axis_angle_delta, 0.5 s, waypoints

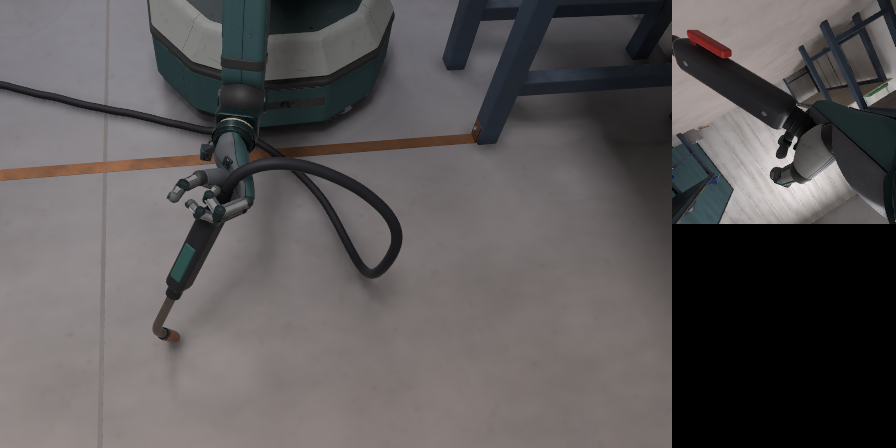R 728 -238 380, 59 -78 19, 80 56 -19, 4, tips 5 17 124, 19 33 103, 6 40 67. Base. Camera 1254 -224 1102, -54 20 -81, 22 97 10

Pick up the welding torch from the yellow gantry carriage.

position: -2.5 -2.2 3.4; rotation: -0.48 0.86 -0.16 11.6; gripper: 0.5; thumb: -0.4 -0.1 -0.2; index: 0.0 0.0 0.0; middle: -0.1 0.0 -0.4
base: 0.0 0.0 0.0
